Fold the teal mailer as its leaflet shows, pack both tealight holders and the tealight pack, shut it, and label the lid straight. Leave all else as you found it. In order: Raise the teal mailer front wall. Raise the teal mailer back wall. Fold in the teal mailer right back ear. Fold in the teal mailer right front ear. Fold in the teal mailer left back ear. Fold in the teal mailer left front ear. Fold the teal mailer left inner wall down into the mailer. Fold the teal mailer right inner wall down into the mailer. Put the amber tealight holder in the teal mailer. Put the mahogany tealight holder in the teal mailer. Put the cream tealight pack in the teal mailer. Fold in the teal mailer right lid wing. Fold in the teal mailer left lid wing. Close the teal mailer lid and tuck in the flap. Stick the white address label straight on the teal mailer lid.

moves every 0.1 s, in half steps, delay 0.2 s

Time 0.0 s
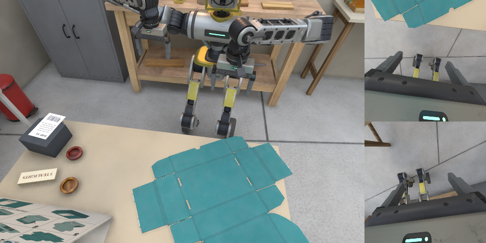C549 R472622444500600500404500528110e429581500 L544626393500600500404500528110e611582418

hold
E491509
E470529
E449549
E444555
E459540
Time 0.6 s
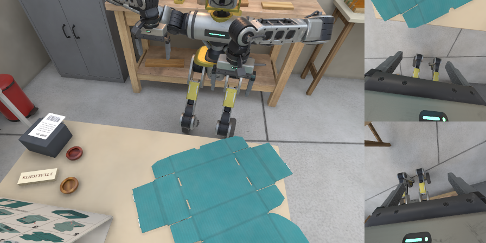C549 R472622444500600500404500528110e429581500 L544626393500600500404500528110e611582418

hold
hold
hold
hold
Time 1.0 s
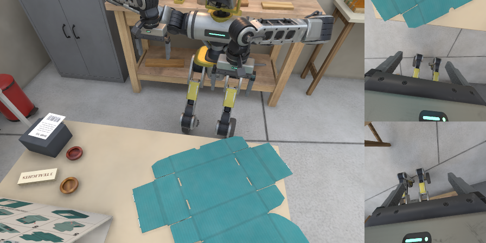C549 R472622444500600500404500528110e429581500 L544626393500600500404500528110e611582418

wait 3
R500492500e500492500 L500492500e500492500
R500476500e500476500 L500476500e500476500
R500460500e500462500 L500460500e500462500
R500450500e502456499 L500450500e498456501
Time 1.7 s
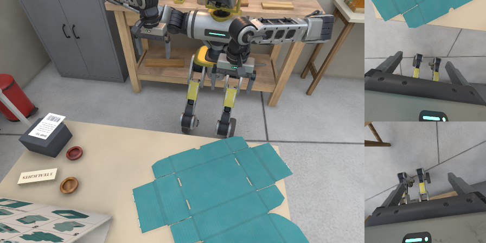C549 R472620444500600500404500528110e429578500 L544624393500600500404500528110e611580418

R500450500e502456499 L500450500e498456501
R500454500e500458500 L500454500e498456501
R500460500e500458500 L500460500e500458500
R500460500e500458500 L500460500e500458500
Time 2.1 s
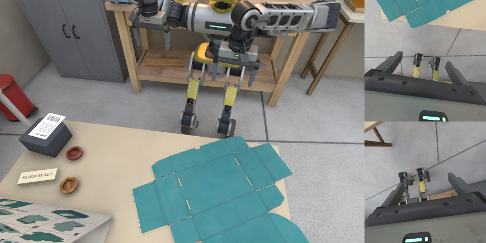C549 R472609444500600500404500528110e429569500 L544613393500600500404500528110e611570418

R500458500e500458500 L500458500e500460500
R500460500e500460500 L500460500e500460500
R500468500e498462501 L500468500e502464499
R500482500e498472501 L500482500e503472497
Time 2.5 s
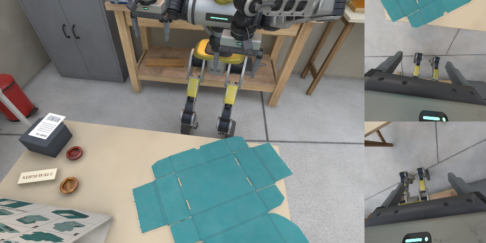C549 R472600444500600500404500528110e430560500 L544604393500600500404500528110e611561418

hold
hold
hold
hold
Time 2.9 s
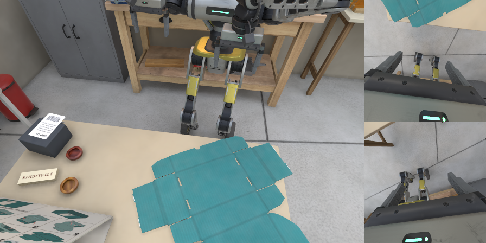C549 R472598444500600500404500528110e429556500 L544602393500600500404500528110e611558417

hold
R498514501500516500460 L493502481489504505460
R498530501500536500460 L484504457477508513460
R496544502500552500460 L473502431463514519460
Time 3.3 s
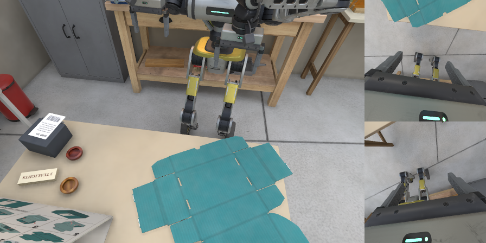C549 R472599444500600500405500532089e429557500 L543602391498600497404499529101e611558418

R495554503500562500460 L466494412451522523460
R495558503500568500460e493508508 L464482407443528524460e522506501
R495558503500570500484e496506506 L462470412440530523482e524506504
R495558504500570500500 L462458423439532521500e523508503
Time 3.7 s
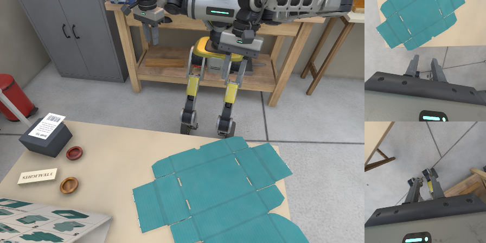C549 R471610444500600500428500570015e427559501 L536601374480592466410497544021e615560417

R495558503500570500500e488526497 L462452432440534517500
R495558503500570500500 L464444446440534512500
R495558503500570500500e487532495 L464440460441536510500
R496556502500570500500e487532495 L466434474441536510500
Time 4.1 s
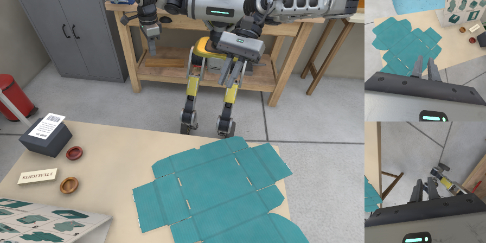C549 R470623445500600500473499596014e425563501 L528591360458566438423511563014e619562417

R496556502500566500500e487532495 L465434487441536505500
R496544502500554500500e488530497 L468436502440538504500
R496530502498538501500 L469440514441538501500
R498514501498518501500 L472444526442538498500
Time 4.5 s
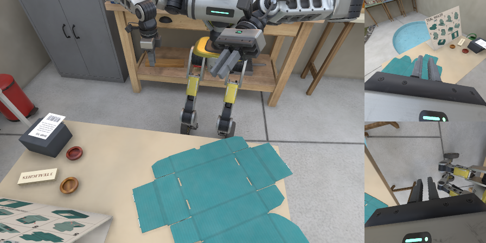C549 R469635445500600501520499598014e423570500 L521577356437534430442539572014e624565418

L473448537442538498500
L474458549443538496500
R500498500500500500500 L479464558442538494500
L480474566441538492500
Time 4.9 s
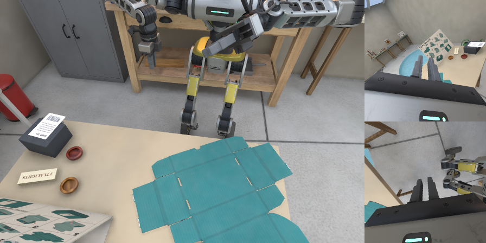C549 R469637445500600500528500596014e422571500 L515566364418507443463570561014e628569418

L484482571443538491500
L490494578444538488500
L494504582443536487500
L497516585443538487500
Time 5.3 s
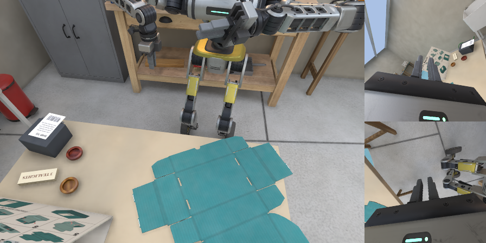C549 R469636445500600500528500596014e422571500 L512562380405494468483593533014e632573419

L502528585445538486500
L510538584444538484500
L515546581445538481500
L521558578446538479500
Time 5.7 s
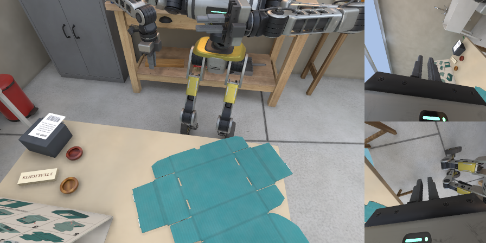C549 R469636445500600500528500596014e422571500 L512568398400497498498600493014e636574420

L527568573446538479500
L535576567447538476500
L543580559449538475500
L550586552448538473500
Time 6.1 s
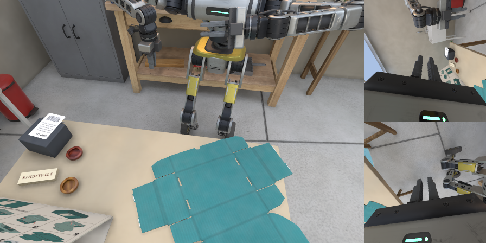C549 R469636445500600500528500596014e422571500 L518582414404518523506588454014e640572423

L557592542449538471500
L565594532450538468500
L572594522452538467500
L579592510453536465500
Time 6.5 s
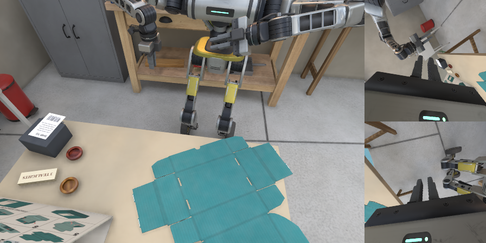C549 R469636445500600500528500596014e422571500 L531602424420549535504563422014e643571426

L586590500454536462500e509484516
L592584489455536459500e508480516
L596578480456534457500e507482515
L605568469457532454500e515498513
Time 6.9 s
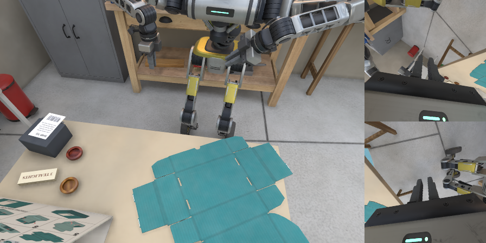C549 R469636445500600500528500596014e422571500 L549621424448579531493532406014e646568430

L609558463458530453500e516510510
L605544460463526453500e517516508
L595530463467520458500e512512508
L568516471477512469500e509508505
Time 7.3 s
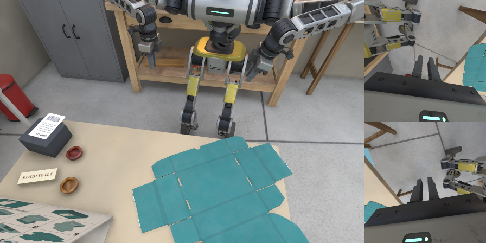C549 R469636445500600500528500596014e422571500 L572634417483598511478508403014e649570432

L540508482486506480500e505506502
R500502500 L516504492
hold
L500498500500500500500
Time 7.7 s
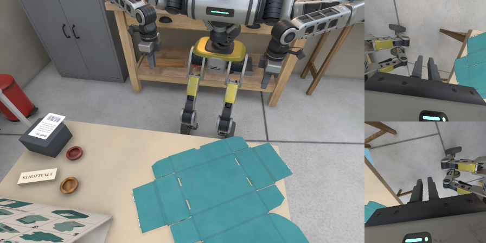C549 R469637445500600500528500596014e422572500 L583637412500600500472500404014e651571433

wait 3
B503500503
B512500510
B526500521
R500502496 B539501532
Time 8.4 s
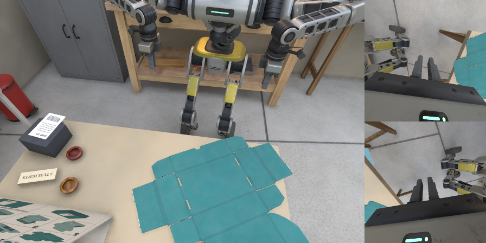C549 R469636444500600500527501596014e422571496 L583636412500600500473500404014e651571433

B549502540
R501500497 L502502499 B557503546
B562503551
R501500497 B563503552
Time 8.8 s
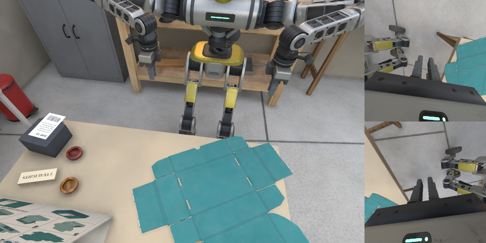C549 R472637419500600500517500598014e420571462 L588636399500600500483500401014e655571425

B560503551
B555502546
B548502540
B538501532
